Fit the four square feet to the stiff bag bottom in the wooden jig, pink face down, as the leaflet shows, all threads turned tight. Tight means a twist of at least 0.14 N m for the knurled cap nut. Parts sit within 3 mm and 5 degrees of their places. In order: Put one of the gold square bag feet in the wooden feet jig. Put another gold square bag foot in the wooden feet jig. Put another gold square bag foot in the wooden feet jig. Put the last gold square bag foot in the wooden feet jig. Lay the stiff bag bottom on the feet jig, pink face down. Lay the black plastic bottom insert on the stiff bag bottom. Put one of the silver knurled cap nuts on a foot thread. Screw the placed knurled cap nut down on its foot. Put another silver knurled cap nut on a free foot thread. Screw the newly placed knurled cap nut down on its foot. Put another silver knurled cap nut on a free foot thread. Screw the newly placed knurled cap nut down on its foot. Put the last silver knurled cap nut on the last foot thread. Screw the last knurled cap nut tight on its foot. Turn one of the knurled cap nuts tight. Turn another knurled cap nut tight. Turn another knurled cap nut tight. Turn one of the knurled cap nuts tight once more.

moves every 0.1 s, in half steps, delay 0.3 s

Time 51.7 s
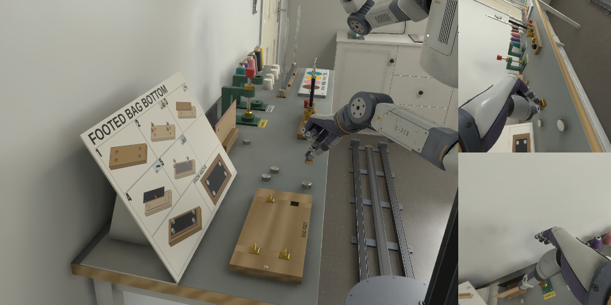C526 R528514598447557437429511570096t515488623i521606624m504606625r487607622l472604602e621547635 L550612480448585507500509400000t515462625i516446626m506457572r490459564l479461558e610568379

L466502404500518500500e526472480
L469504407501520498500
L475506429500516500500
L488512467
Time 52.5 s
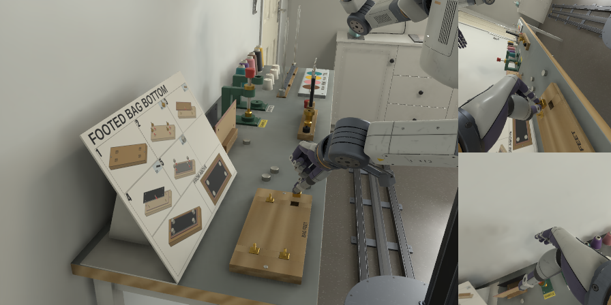C526 R527514598447557437429511570096t515488623i521606624m504606625r487607622l472604602e621547635 L538614444452585519476508403000t515462625i516446626m506457572r490459564l479461558e615547367

hold
hold
hold
L497504500499496492500
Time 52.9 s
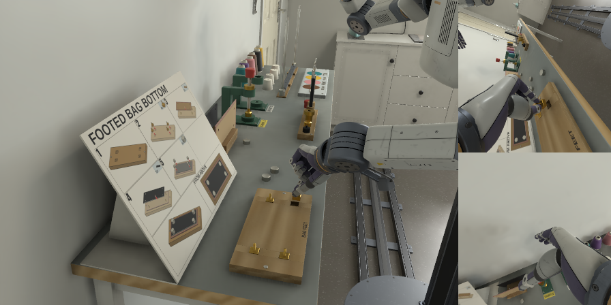C526 R528514598447557437429511570096t515488623i521606624m504606625r487607622l472604602e621547635 L538615444452585520475508403000t515462625i516446626m506457572r490459564l479461558e615548367

L493508499498494480500
L492508501497494478500
L493508499498496480500
L497508500499496489500t501497499i500502499m500500499r500500499
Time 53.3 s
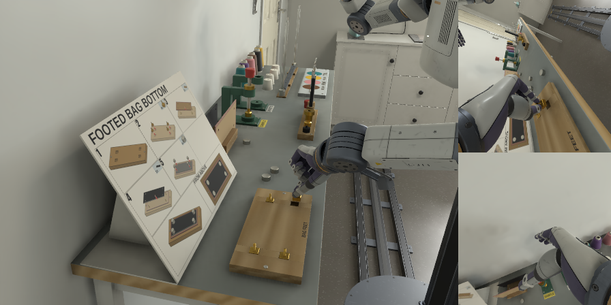C526 R528514598447557437429511570096t515488623i521606624m504606625r487607622l472604602e621547635 L538615444453586519476509403000t515462625i516446626m506457572r490459564l479461558e614548367

L498506499
L500504500500500500500
L499504502
L499504502
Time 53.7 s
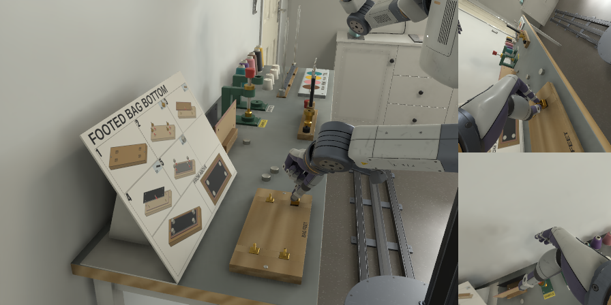C526 R527514598447557437429511570096t515488623i521606624m504606625r487607622l472604602e621547635 L537617444465592516481510402000t515462624i516446626m506457572r490459563l479461558e611551369

L499504502
L496502502
L496502502
L497502500500500503500
